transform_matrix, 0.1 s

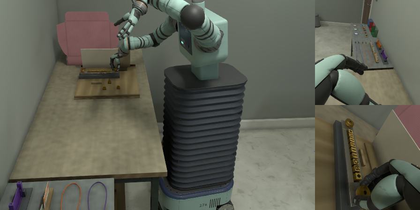R 414 -334 61, 1 0 -100, 60 -80 0, 18, tips 15 24 105, 19 53 105, 3 55 105. L 485 235 457, 76 -17 -63, -2 -97 24, 81, tips 13 10 103, 18 -89 104, 3 -89 105. Base. Camera 718 1663 860, -24 -85 -46, -96 26 2
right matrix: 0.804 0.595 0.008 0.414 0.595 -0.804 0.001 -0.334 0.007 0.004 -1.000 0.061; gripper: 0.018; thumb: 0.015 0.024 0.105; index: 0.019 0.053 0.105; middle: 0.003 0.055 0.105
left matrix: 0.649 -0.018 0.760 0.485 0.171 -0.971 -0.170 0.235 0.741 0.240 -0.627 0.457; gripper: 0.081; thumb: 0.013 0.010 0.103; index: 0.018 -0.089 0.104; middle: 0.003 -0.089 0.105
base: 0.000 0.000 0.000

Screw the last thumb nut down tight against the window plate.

right matrix: 0.835 0.550 0.000 0.411 0.550 -0.835 -0.003 -0.334 -0.001 0.003 -1.000 0.060; gripper: 0.003; thumb: 0.013 0.031 0.103; index: 0.017 0.047 0.104; middle: 0.003 0.052 0.104
left matrix: 0.649 -0.019 0.761 0.484 0.171 -0.970 -0.170 0.234 0.741 0.240 -0.627 0.458
